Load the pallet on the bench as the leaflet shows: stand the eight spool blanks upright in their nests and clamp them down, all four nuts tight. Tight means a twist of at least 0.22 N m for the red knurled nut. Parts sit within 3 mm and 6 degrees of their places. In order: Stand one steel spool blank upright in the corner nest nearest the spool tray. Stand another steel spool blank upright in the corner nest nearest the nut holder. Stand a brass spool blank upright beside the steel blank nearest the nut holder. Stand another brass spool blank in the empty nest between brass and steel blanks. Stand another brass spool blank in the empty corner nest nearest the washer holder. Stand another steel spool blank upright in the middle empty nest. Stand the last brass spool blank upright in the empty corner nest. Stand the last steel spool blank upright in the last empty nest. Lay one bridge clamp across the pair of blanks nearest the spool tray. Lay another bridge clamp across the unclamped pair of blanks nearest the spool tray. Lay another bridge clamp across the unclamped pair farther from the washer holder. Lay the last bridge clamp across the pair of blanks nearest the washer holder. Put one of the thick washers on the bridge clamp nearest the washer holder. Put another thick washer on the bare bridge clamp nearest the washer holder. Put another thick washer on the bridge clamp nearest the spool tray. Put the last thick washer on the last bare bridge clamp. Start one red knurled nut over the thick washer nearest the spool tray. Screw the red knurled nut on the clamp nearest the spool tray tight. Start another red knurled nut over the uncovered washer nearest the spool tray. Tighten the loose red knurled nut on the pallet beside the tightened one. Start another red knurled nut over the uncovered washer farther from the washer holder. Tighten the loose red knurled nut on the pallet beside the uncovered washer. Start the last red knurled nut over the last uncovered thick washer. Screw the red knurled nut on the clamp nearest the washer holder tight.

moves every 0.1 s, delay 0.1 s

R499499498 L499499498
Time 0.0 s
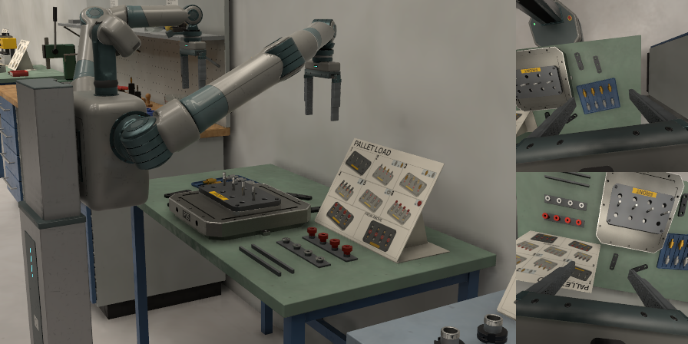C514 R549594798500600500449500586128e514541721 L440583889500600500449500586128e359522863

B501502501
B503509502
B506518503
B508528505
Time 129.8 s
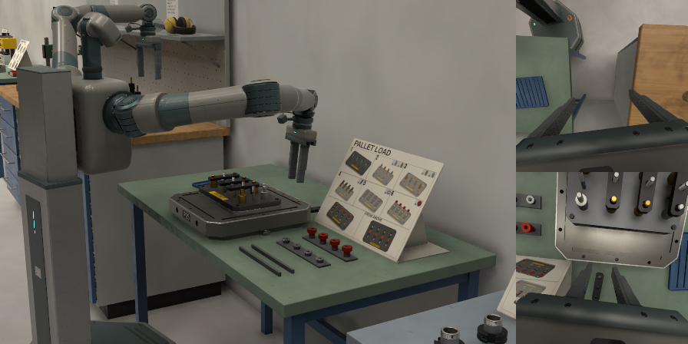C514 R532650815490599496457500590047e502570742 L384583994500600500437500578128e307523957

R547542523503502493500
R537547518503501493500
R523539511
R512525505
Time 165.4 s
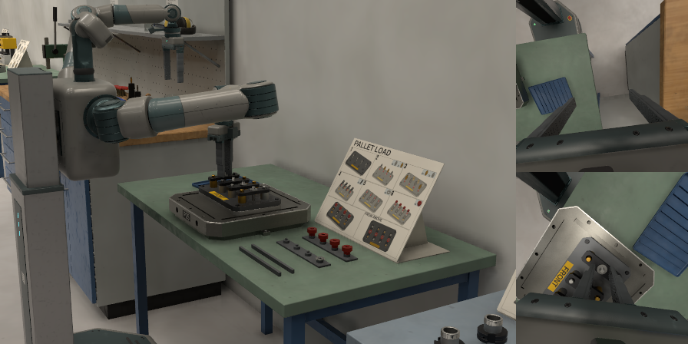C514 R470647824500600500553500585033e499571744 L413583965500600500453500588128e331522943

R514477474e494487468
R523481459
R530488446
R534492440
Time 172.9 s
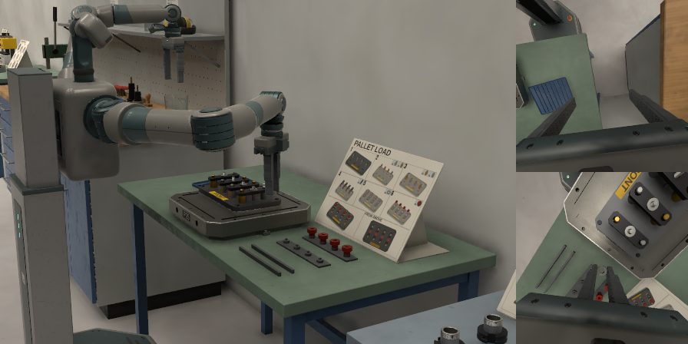C514 R508643757501600499552500585022e471581680 L414583965500600500453500588128e331522943

R460487565e533481549
R460489565e532480552
R459491565
R459493564
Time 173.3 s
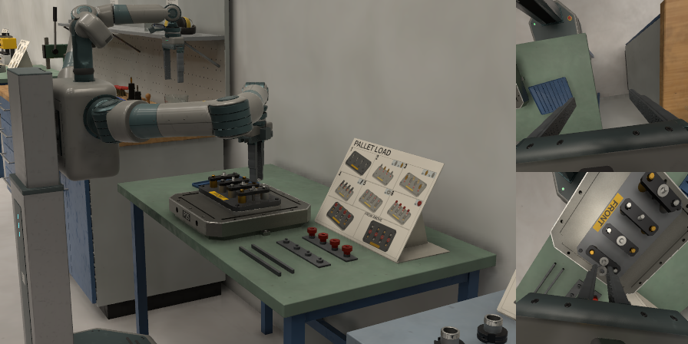C514 R496639778501600499552500585022e482575695 L414583965500600500453500588128e331522943

R460495564
R462504560e524489565
R466513553e520494560
R476515536
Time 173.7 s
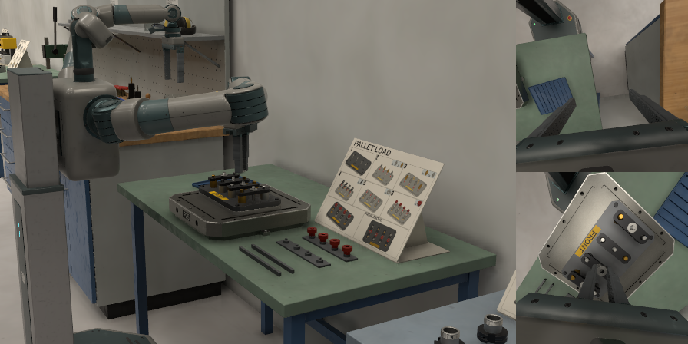C514 R484638799501600499552500585022e491570715 L413583965500600500453500588128e331522943

R487511519
hold
R498502501
hold
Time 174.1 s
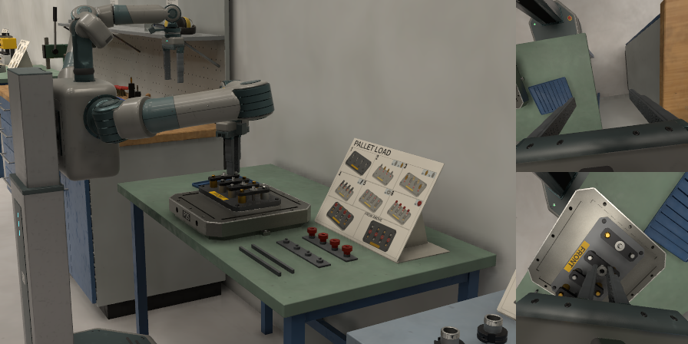C514 R478642809500600500552500585022e495569725 L413583965500600500453500588128e331522943

hold
hold
hold
hold
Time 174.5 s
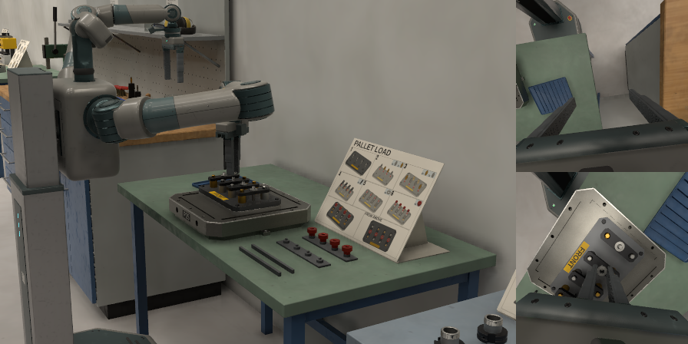C514 R478642809500600500552500585022e495570726 L413583965500600500453500588128e331522943

hold
R500499498
R500500498
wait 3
R499502499
R499505500
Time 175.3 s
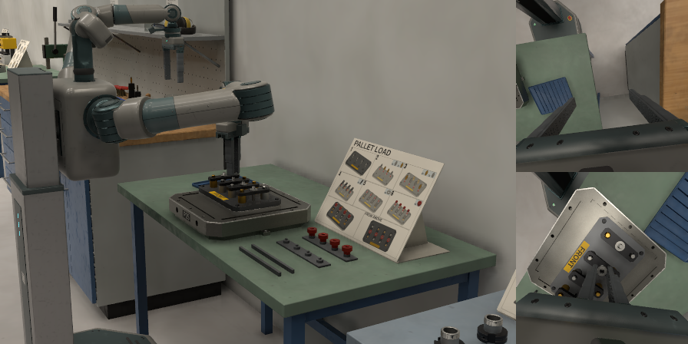C514 R478642808500600500552500585022e495570725 L413583965500600500453500588128e331522943

R499508500
R499510500
R499510499
R500509499
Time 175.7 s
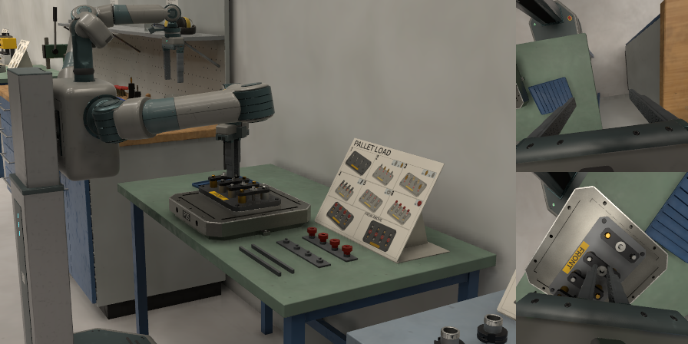C514 R478645809500600500552500585022e495571726 L413583965500600500453500588128e331522943

R500507499
hold
hold
hold
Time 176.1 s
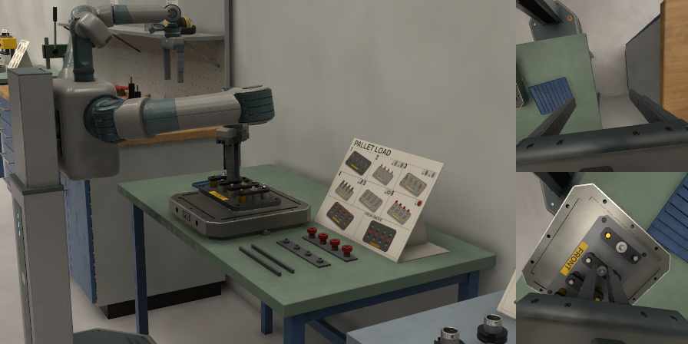C514 R478647809500600500552500585022e495573726 L413583965500600500453500588128e331522943

hold
R499499499500500500511
hold
hold
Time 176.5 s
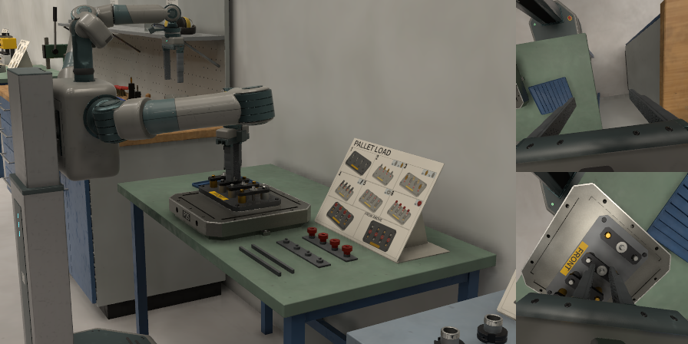C514 R478647809500600500552500585033e495573726 L413583965500600500453500588128e331522943

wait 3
R502488496
R507478492500498500500
R520475480500495500500
R533480468500492500503
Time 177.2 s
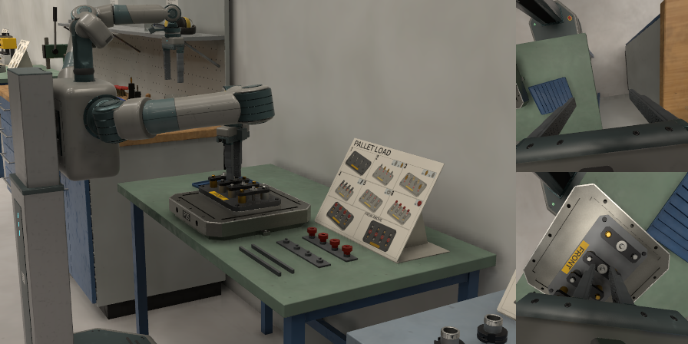C514 R479645808500600500552500585033e495572725 L413583965500600500453500588128e331522943

R544488457500490500500e484503452
R549495451500489500500
R551500450500489500500
R552503450500489500504
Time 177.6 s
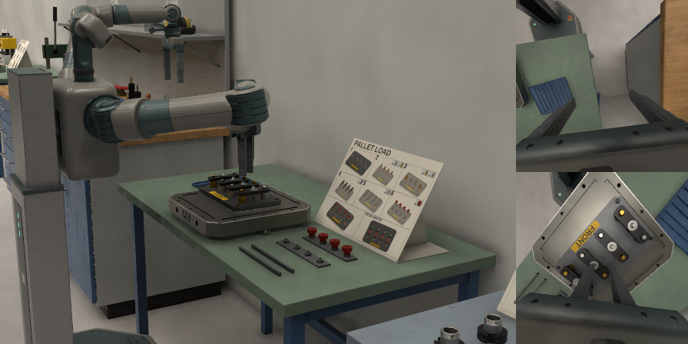C514 R491640796500600500543500590036e490572711 L413583965500600500453500588128e331522943

R552505450500489499500
R551508449500488499503e484511469
R551511449499488499500
R551513450499488499500
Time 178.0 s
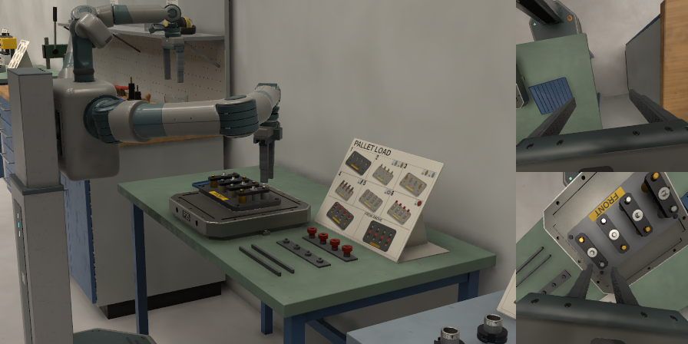C514 R507641780499600501531500595043e484577698 L413583965500600500453500588128e331522943

R550516451499489499500
R550519452500489499500
R549524453500489499500
R546529455500488499500
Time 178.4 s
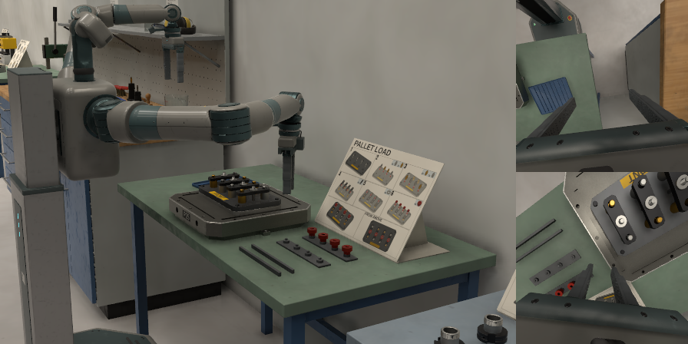C514 R523646764499600500519500598043e480580691 L413583965500600500453500588128e331522944

R539540462499489499500e499511498
R530547470499490498500
R519539482499493498500
R509524491
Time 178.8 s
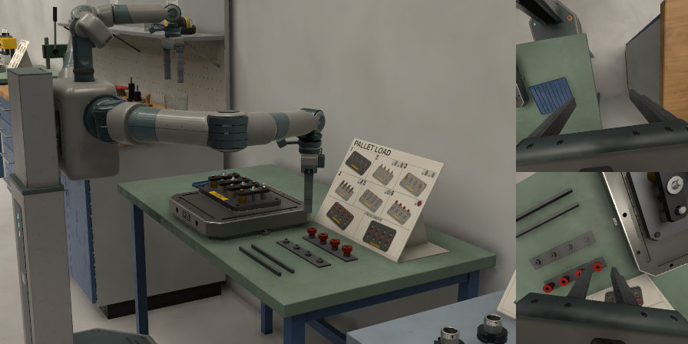C514 R537658751499600500507500600043e479584689 L414583965500600500453500588128e331522943

R503510497
hold
hold
hold
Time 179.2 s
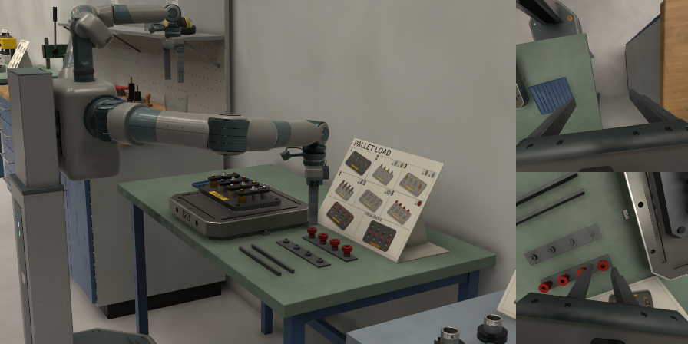C514 R539664748500600500503500600043e479586689 L414583965500600500453500588128e331522943

hold
hold
R499499501
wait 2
R498506501
R497512501
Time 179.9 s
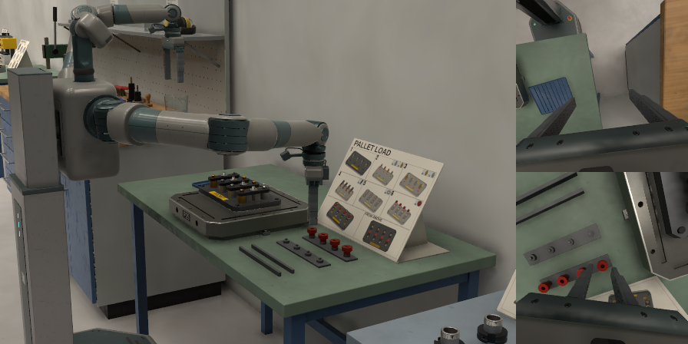C514 R539664749500600500503500600043e479586689 L414583965500600500453500588128e331522943

R497516501
R498516501
R498515501
R498514500
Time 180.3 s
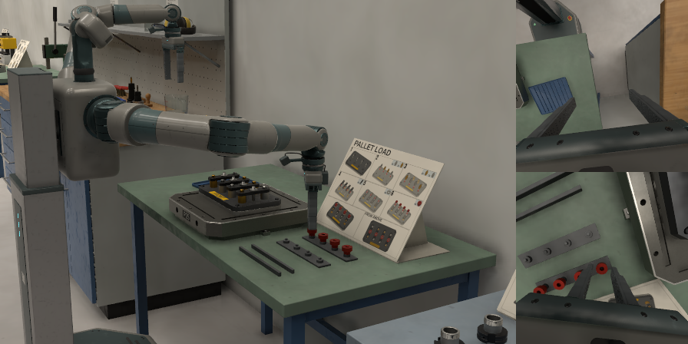C514 R539669749500600500503500600043e479587690 L414583965500600500453500588128e331522943

R499510500
hold
hold
hold
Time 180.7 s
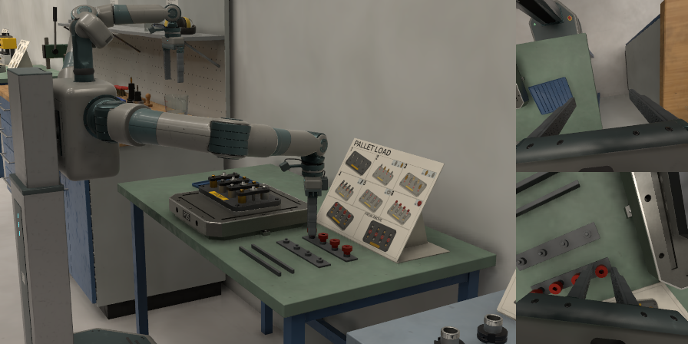C514 R539673749500600500503500600043e479589690 L414583965500600500453500588128e331522943

R499499500500500500460
R499499500500500500460
R499499500500500500462
hold
